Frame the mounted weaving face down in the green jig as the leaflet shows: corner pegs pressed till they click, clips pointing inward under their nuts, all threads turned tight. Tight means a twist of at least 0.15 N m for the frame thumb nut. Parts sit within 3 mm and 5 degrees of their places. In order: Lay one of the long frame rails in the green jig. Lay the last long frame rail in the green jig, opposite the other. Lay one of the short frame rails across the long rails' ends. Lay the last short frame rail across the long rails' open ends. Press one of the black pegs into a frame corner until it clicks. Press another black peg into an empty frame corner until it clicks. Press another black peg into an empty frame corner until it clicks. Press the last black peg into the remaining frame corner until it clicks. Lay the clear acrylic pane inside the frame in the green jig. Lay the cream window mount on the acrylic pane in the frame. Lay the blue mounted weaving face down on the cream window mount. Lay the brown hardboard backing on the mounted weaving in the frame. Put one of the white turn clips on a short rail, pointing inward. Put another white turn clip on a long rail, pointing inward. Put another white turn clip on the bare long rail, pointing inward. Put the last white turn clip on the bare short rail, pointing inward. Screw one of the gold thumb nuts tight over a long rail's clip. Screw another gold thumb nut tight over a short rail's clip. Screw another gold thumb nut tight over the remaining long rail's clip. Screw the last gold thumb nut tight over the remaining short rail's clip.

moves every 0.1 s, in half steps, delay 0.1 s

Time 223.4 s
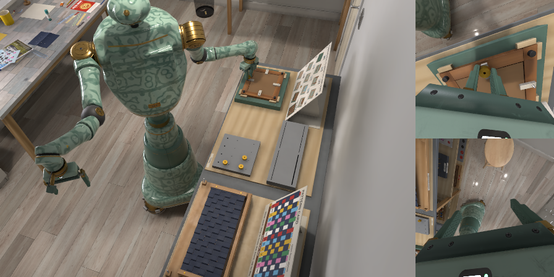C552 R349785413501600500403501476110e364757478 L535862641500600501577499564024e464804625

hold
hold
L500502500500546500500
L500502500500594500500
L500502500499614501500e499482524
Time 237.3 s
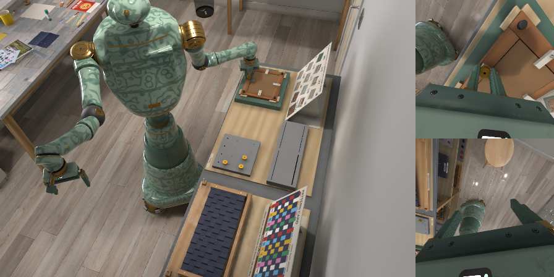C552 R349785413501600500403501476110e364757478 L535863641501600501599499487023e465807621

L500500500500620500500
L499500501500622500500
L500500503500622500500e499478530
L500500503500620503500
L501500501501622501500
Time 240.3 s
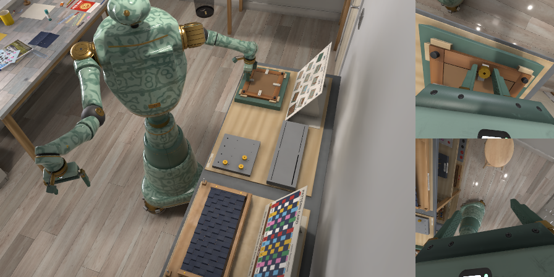C552 R349785413501600500403501476110e364757478 L535863641500600500525499597034e466785644

L500498500501432499500
L500500500500398500500e496514490
L500500500500386500500
L501500499500386500500
L500500500500386500500e494516486
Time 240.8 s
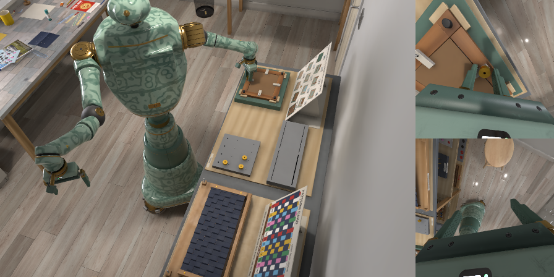C552 R349785413501600500403501476110e364757478 L535863641500600501445500583034e465788643

L500500500501386499500
L500500500501388499500
L500498500500386500500e496518484
L500500500500386500500
L500500500500386500500
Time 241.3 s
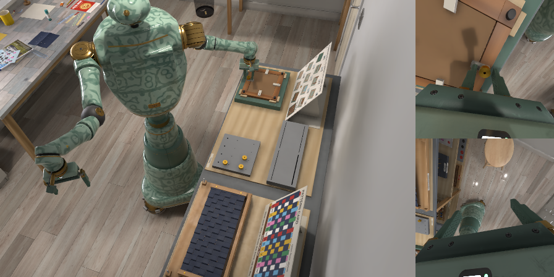C552 R349785413501600500403501476110e364757478 L535863641501600501400501495034e464792638

L500500500500386500500e497518483
L500500500500386500500
L500500500500388500500e497520480
L500498500500388500500
L500500500500388500500e499520479
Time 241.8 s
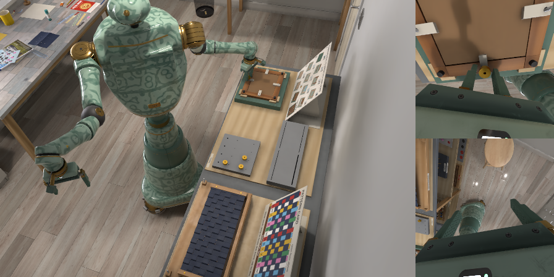C552 R349785413501600500403501476110e364757478 L535863641501600500453501412034e463797634

L500500500500386500500
L500500500501386501500e500522475
L500498500501400501500
L500500500500422500500
L500500500501450499482
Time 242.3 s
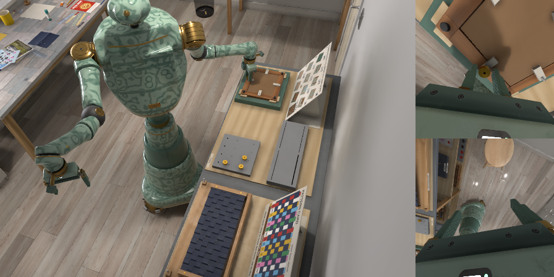C552 R349785413501600500403501476110e364757478 L535863641500600501543500410034e463802629

L499500501500478500500
hold
hold
L500500500500528500500
L500500500500572500490e499488513
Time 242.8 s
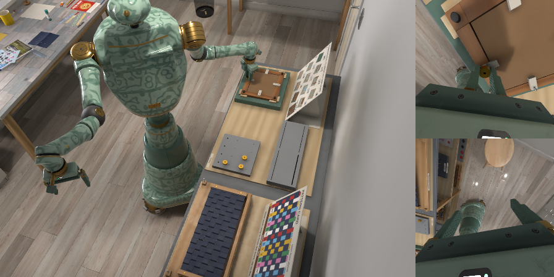C552 R349785413501600500403501476110e364757478 L535863641500600501546500411023e463802629

L500500500500606500500
L500500500500618500500
L500500500500618500500e500482523
L500500500500616500500
L500500500500616500500
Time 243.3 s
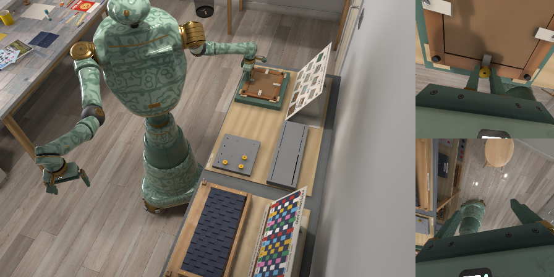C552 R349785413501600500403501476110e364757478 L535863641501600501447501415023e463797634

L500500500501618501500e504482518
L499500501501618501500
L499500501500618500500e503484514
L499500501500618500500
L500500503501620501500
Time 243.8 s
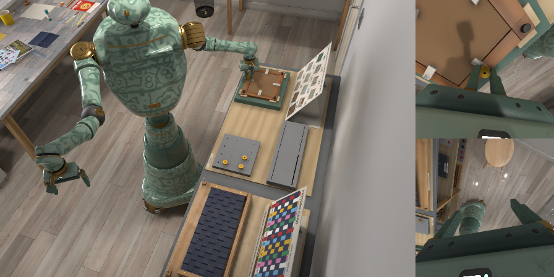C552 R349785413501600500403501476110e364757478 L535863641501600500400501506023e464792639

L500500503501604501500e506488511
L501500501501580501500
L501500501500562500500
L501500501500556500500
L500500503500554500500
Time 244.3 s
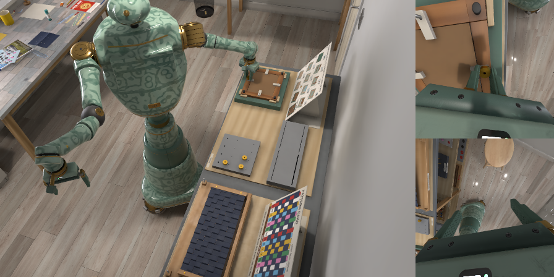C552 R349785413501600500403501476110e364757478 L535863641501600500429500571023e465788642

L499500501501554501500
L500500500501544501500e501498501
L500500500500524500500
hold
hold
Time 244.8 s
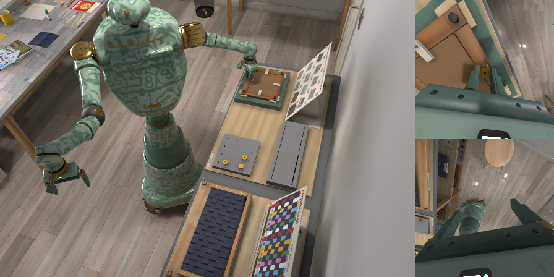C552 R349785413501600500403501476110e364757478 L535863641500600501452500588023e465788642

L500500500500502500513
hold
hold
hold
L500496500
L500480500
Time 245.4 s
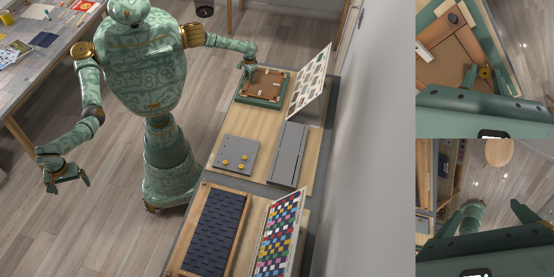C552 R349785413501600500403501476110e364757478 L535863641500600501453500588036e465788643

L500464494500496500500e490498501
L496456465500476500500e484510493
L491458426500454500500e487514490
L488474398500438500500e496518484
L487494383500428500500e503530475
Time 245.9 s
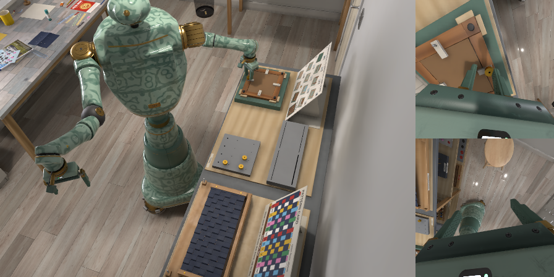C552 R349785413501600500403501476110e364757478 L534854631501600501435500576036e462789641

L486502376499424501500e511538466
L486502373499424501500e515542459
L486502376499424501500e520544452
L487502374500422500500e523548443
L487502377500424500500e522550435
